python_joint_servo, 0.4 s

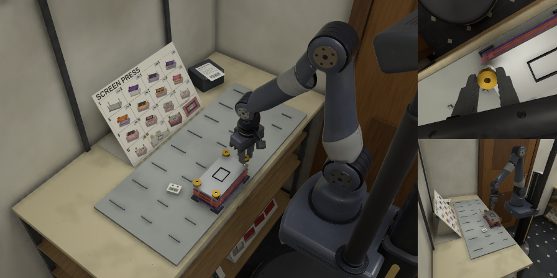R joints -4 23 115 0 42 -163, 375 22 122, 0 -1 -100, 21 98 -1, 27. Torso joints 556. Base. Camera -94 852 1153, 42 -57 -71, -80 -60 -1
arm.servo_j([-0.070, 0.406, 2.010, -0.008, 0.728, -2.850])
arm.gripper.move(0.027)
torso.move(0.556)
base.move(0.000, 0.000, 0.000)

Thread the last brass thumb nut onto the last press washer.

arm.servo_j([-0.075, 0.423, 2.014, -0.002, 0.708, -2.851])
arm.gripper.move(0.016)
